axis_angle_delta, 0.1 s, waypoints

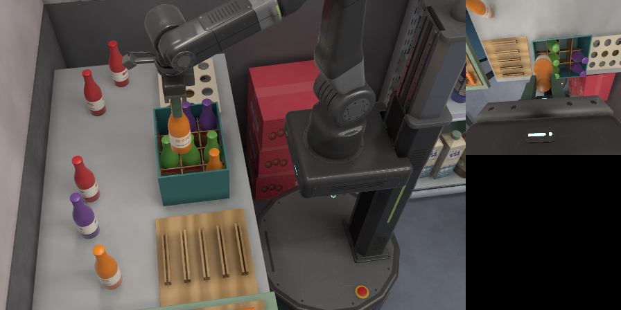R 472 38 341, 1 0 -100, 0 -100 0, 27. Base. Camera 453 873 1238, -8 -60 -79, -99 14 0

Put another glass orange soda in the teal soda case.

position: -2.0 1.0 -4.8; rotation: 0.51 0.85 0.15 0.5; gripper: 0.0
base: 0.0 0.0 0.0
